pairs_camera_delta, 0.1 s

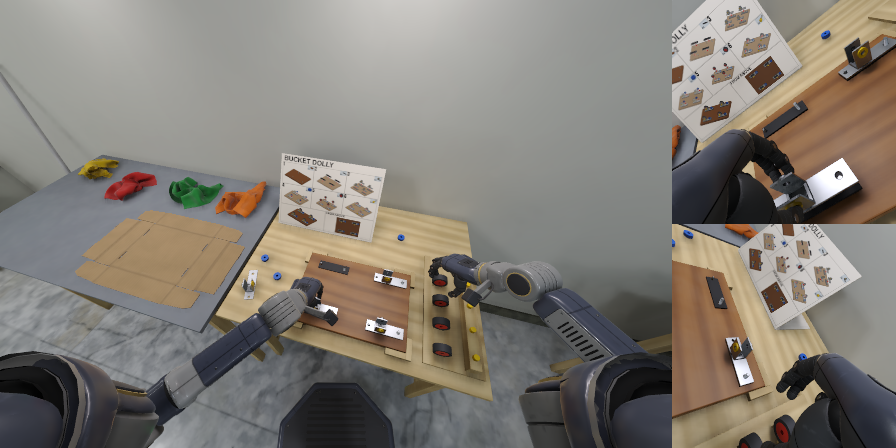R 308 170 645, -1 65 76, -42 -69 59, 54, tips 15 13 125, 24 81 126, 6 81 125, -10 40 66, -22 39 60. L -66 240 687, 3 66 75, -25 73 -64, 29, tips 15 -24 124, 24 -69 126, 5 -68 125, -10 -42 56, -22 -42 51. Base. Head 0 49. Camera 758, 0 -66 -75

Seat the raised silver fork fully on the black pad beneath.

R: position x=+0 y=+0 z=+0 grip=+1 thumb thumb_x=+0 thumb_y=+0 thumb_z=+0 index index_x=+0 index_y=+0 index_z=+0 middle middle_x=+0 middle_y=+0 middle_z=+0 little little_x=+0 little_y=+0 little_z=+0 | L: position x=+0 y=+1 z=+1 rotation rx=+0.0 ry=+0.1 rz=+0.0 grip=-14 thumb thumb_x=+2 thumb_y=-20 thumb_z=-6 index index_x=-2 index_y=+12 index_z=-3 middle middle_x=+0 middle_y=+9 middle_z=-3 ring ring_x=+0 ring_y=-1 ring_z=-1 little little_x=+0 little_y=+0 little_z=+0 | base forward=+0 left=+0 turn_left=+0.0 | head pan=-0.1 tilt=-0.1
